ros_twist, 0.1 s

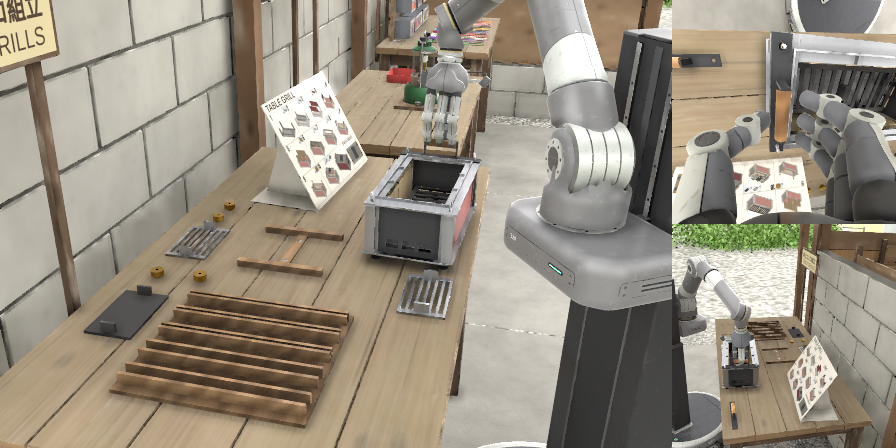R 27 -591 199, 11 14 -98, 59 79 18, 33, tips 0 -29 176, 30 27 179, 0 27 178, -30 27 178. Base. Camera 826 925 724, -30 -86 -41, -95 32 1

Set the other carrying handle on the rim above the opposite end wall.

twist: {linear: {x: 0.001, y: 0.000, z: 0.130}, angular: {x: 0.00, y: 0.00, z: 0.00}}
gripper: {position: 0.033}
thumb: {thumb_x: 0.000, thumb_y: 0.000, thumb_z: 0.000}
index: {index_x: 0.000, index_y: 0.000, index_z: 0.000}
middle: {middle_x: 0.000, middle_y: 0.000, middle_z: 0.000}
ring: {ring_x: 0.000, ring_y: 0.000, ring_z: 0.000}
cmd_vel: {linear: {x: 0.000, y: 0.000}, angular: {z: 0.00}}
